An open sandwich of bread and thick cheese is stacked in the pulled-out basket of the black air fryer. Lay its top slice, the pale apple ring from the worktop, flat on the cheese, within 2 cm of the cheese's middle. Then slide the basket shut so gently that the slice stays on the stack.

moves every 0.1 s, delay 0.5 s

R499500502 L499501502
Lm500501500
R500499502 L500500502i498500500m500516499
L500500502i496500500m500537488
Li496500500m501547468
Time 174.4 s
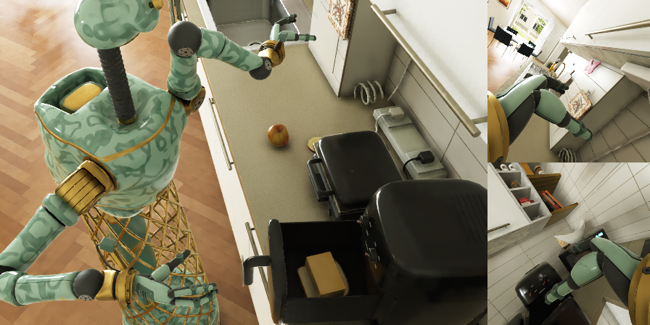C549 R477698350584508554555482418081t513490603i518589604m503590605e376715355 L536677514589507544544503410081t513510603i518411604m503411605e467647459

Li497500500m502535463
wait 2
Lm500501494
Lt500499500m500500496
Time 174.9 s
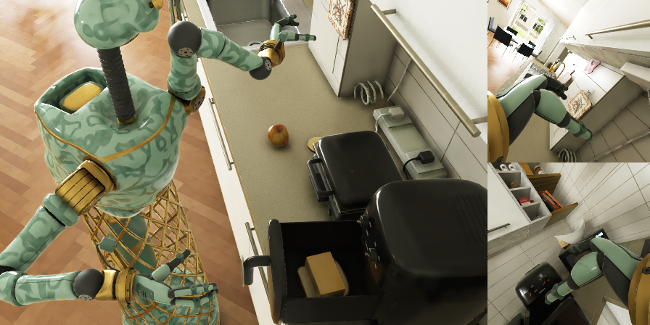C549 R477698350584508554555482418081t513490603i518589604m503590605e376715355 L537677514589507544544503410073t513510603i515411604m503439599e467647459

L502504502500501502500i500501501
L507509502500502505500t500487503i500512503m500500498
L512515502500504509500t500496501i500503501m500500499
L516520501501506513500i499500500
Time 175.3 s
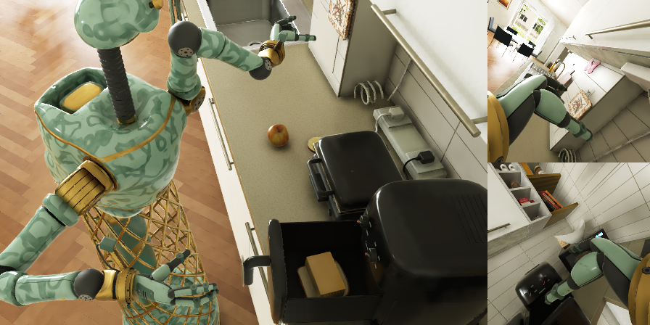C549 R477698350584508554555482418081t513490603i518589604m503590605e376715355 L536677514589507544544503410060t513510603i513411604m505464566e467647459

L517523501502507515500i500495499
L516525502502508516500
L515526502503509515500t500501500e519506498
L513526502503510515500e520507497
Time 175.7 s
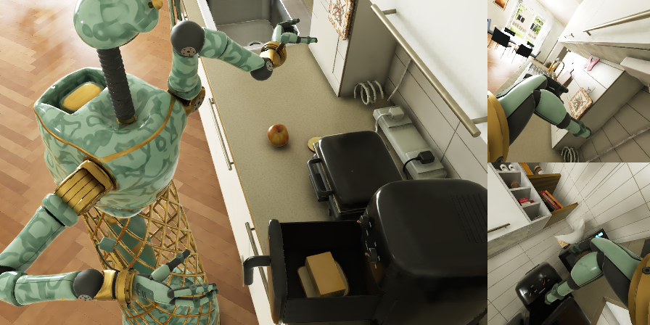C549 R476698350584508554555482418081t513490603i518589604m503590605e376715355 L539679514590512542542505409051t513504605i513419606m505464562e468647460

L512526501503510514500e518507500
L510527502503511513500e518507503
L509527502504512513500
L508527503504512513500
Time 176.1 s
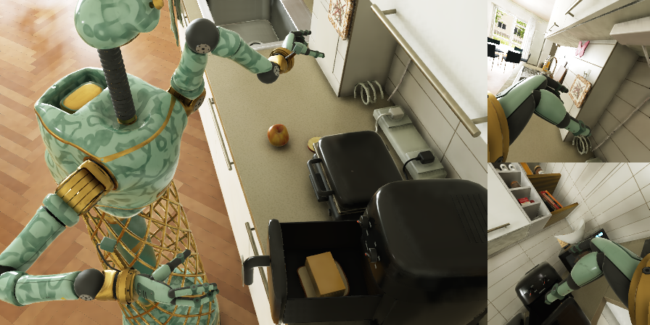C549 R477697350584508554555482418081t513490603i518589604m503590605e376715355 L546690514589531533529517406053t513505604i513416605m505464562e475647463

L507527503503513512500
L506526502503514511500
L506526501504514511500
L505526501504514510500
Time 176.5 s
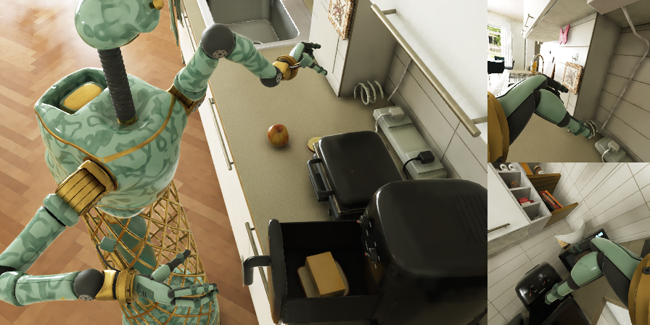C549 R477698350584508554555482418081t513490603i518589604m503590605e376715355 L552703513585548521509526404054t513506605i513416605m505464562e484650463

L504526501503515509500
L503526501503515509500
L502526500503515509500
L502525500503516508500
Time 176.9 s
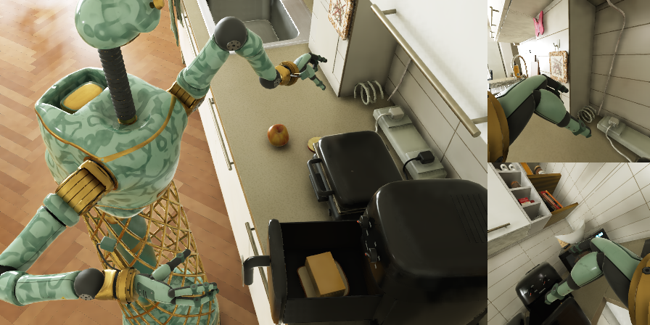C549 R477697351584508554555482418081t513490603i518589604m503590605e376715355 L555715513578562508485531406054t513506605i513416605m505464562e490652471

L502524500502516508500
L501524499502516508500
L501524498502516508500
L501524499502516509500
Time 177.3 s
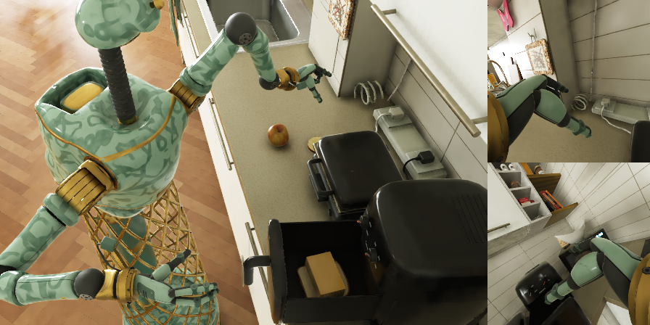C549 R477697351584508554555482418081t513490603i518589604m503590605e376715355 L557727513569573495460532414054t513506605i513416605m505464562e496656482

L502524498501516509500
L502524498501516508500
L501523498501516508500
L501524497502515509500
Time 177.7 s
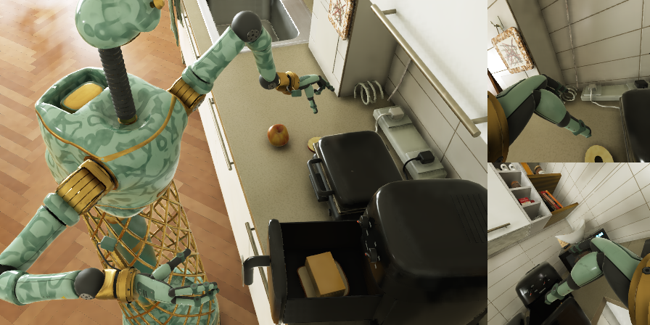C549 R477697351584508554555482418081t513490603i518589604m503590605e376715355 L557739511555582482434528430054t513506605i513416605m505464562e500662494

L502525496502515509500
L502526496501515509500
L502527496501515509500
L503529496502514509500e503527514
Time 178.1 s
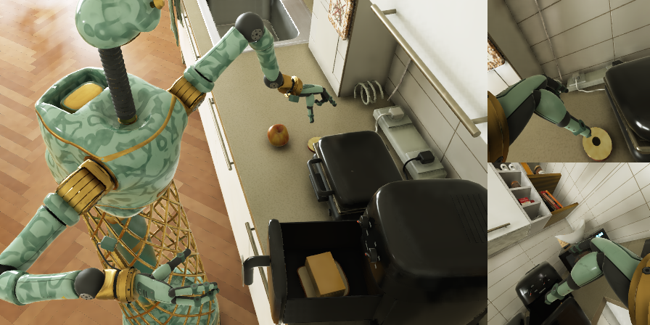C549 R477697351584508554555482418081t513490603i518589604m503590605e376715355 L558749510540588473418521447054t513506605i513416605m505464562e501667501

L502527497502510507500e505525508
L500523498501506504500e503524508
L499515499500503502500
hold
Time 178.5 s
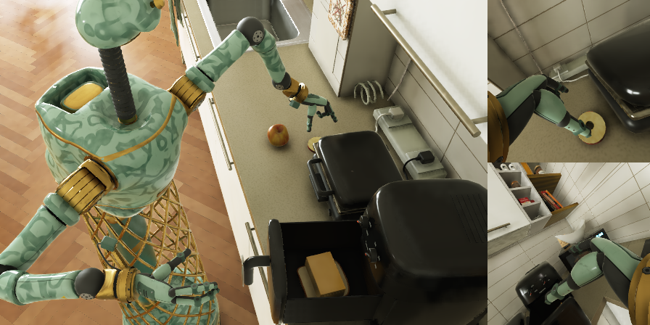C549 R477697351584508554555482418081t513490603i518589604m503590605e376715355 L559761508520593468406509468054t513506605i513416605m505464562e502676509

hold
hold
L499499499
L499500499
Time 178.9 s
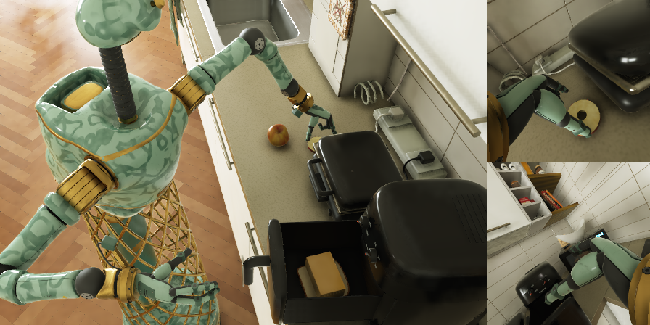C549 R477697351584508554555482418081t513490603i518589604m503590605e376715355 L560772508507594468402501480054t513506605i513416605m505464562e503687514

L497501499
L495502498
L494503498
L495503498
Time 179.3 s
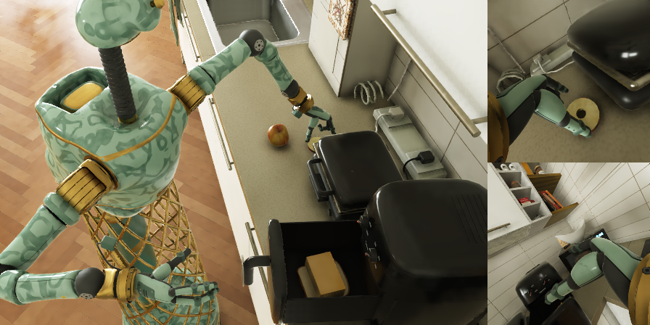C549 R477697351584508554555482418081t513490603i518589604m503590605e376715355 L560773508507594468402500481054t513506605i513416605m505464562e502688515

L495503498
L496504498
L497504499
L497504499
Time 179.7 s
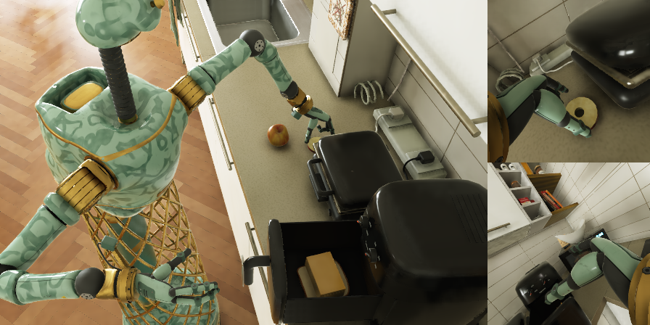C549 R477697351584508554555482418081t513490603i518589604m503590605e376715355 L559774507507594468402500481054t513506605i513416605m505464562e503689515

L498504499
L498505500
L498505500
L498505500
